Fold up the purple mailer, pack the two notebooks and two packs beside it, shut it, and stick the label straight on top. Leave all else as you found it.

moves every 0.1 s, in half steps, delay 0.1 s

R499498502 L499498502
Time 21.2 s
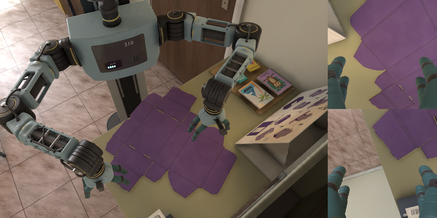C556 R442701313500600500595500531112t519434631i519566631m481566631r481434631e378655353 L531701362500600500405500469112t519566631i519434631m481434631r481566631e566656429

R499496502 L499494502
R499486502e503488500 L499486502e500488497
R499472502e503474500 L499472502e500472497
R499456502e503456500 L499456502e500456497
R497442503e503444500 L499442504e498442499
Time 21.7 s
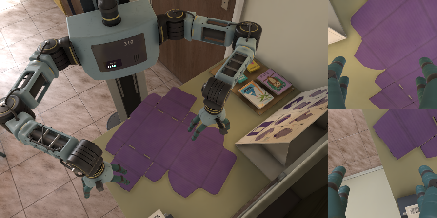C556 R442699312500600500595500531112t519434631i519566631m481566631r481434631e378653353 L531699361500600500405500469112t519566631i519434631m481434631r481566631e566654429

R497432503e504440501 L499432502e500440497
R499434502e506442499 L499434502e498444496
R499434502e506442499 L499434502e498444496
R500444503e504448498 L499446502e500448497
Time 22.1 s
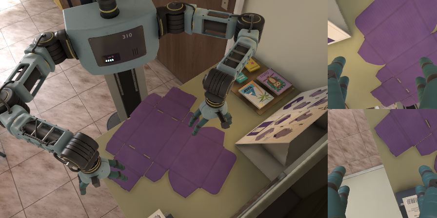C556 R442689313500600500595500530112t519434631i519566631m481566631r481434631e378644353 L531690361500600500405500469112t519566631i519434631m481434631r481566631e566645429

R500444503e503446500 L499444502e500446497
R500444503e503444500 L497444503e500444497
R499440502e503440500 L497438503e500440497
R497438503e503440500 L499438502e500438497
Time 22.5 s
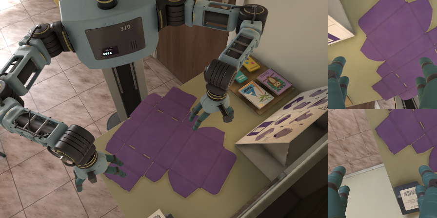C556 R443680313500600500595500531112t519434631i519566631m481566631r481434631e378635353 L531680361500600500405500469112t519566631i519434631m481434631r481566631e566636429

R497436503e503438500 L499436502e498438496
R497440503e503442500 L499440502e500440497
R499440502e503440500 L499438502e500440497
R499444502e503442500 L499444502e500442497
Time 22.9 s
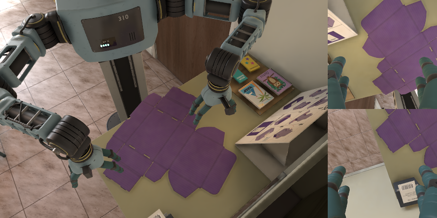C556 R442670313500600500595500531112t519434631i519566631m481566631r481434631e378625353 L531671361500600500405500469112t519566631i519434631m481434631r481566631e566626429

R499452502e503446500 L499452502e500444497
R499466502e503460500 L499466502e500462497
Le498478496
hold
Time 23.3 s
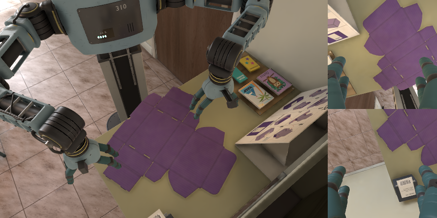C556 R443662313500600500595500531112t519434631i519566631m481566631r481434631e378617353 L531663361500600500405500469112t519566631i519434631m481434631r481566631e566617429

hold
hold
hold
L499498504
B497495507
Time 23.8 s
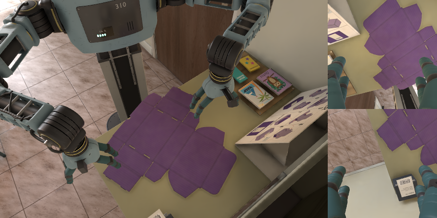C556 R443661312500600500595500531112t519434631i519566631m481566631r481434631e378616353 L531662361500600500405500469112t519566631i519434631m481434631r481566631e566616429

B490484521
B483470538
B478459552
B474452560
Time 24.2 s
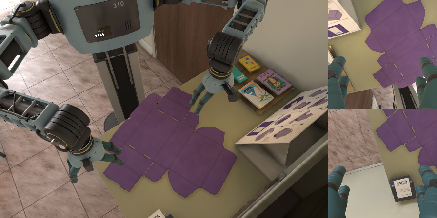C556 R445662314499600500593501536112t519434631i519566631m481566631r481434631e376616351 L530663368499600500407499464112t519566631i519434631m481434631r481566631e560616438

B473450563
B474452560
B478459552
B483470539
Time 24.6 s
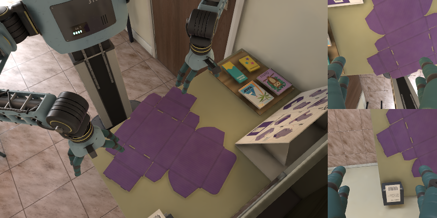C556 R445661321500600500585500553112t519434631i519566631m481566631r481434631e373616344 L519661390500600500415500447112t519566631i519434631m481434631r481566631e538616463

B491483522
hold
hold
hold
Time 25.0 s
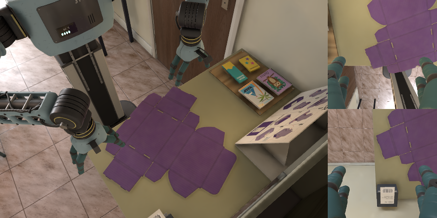C556 R445661323500600500581500559112t519434631i519566631m481566631r481434631e373616341 L514662397500600500419500441112t519566631i519434631m481434631r481566631e527617472

hold
hold
hold
hold
